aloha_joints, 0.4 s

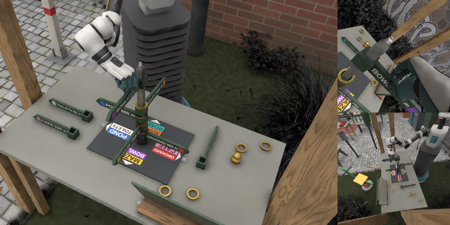R joints 65 29 68 53 -99 -50, 639 -379 382, 23 0 -97, 64 76 15, 5, tips 19 44 122, 22 65 124, 4 63 128, -10 40 66, -21 39 59. Torso joints 344. Base. Camera 1457 -612 1187, -61 30 -73, 40 91 4
[1.143, 0.502, 1.194, 0.924, -1.722, -0.874, 0.06, 0.019, 0.044, 0.122, 0.022, 0.065, 0.124, 0.004, 0.063, 0.128, -0.010, 0.040, 0.066, -0.021, 0.039, 0.059, 0.344, 0.000, 0.000, 0.000]

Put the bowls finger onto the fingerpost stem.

[1.044, 0.508, 1.219, 0.946, -1.654, -0.902, 0.00, 0.021, 0.070, 0.108, 0.021, 0.050, 0.119, 0.004, 0.052, 0.124, -0.010, 0.041, 0.066, -0.021, 0.039, 0.060, 0.344, 0.000, 0.000, 0.000]
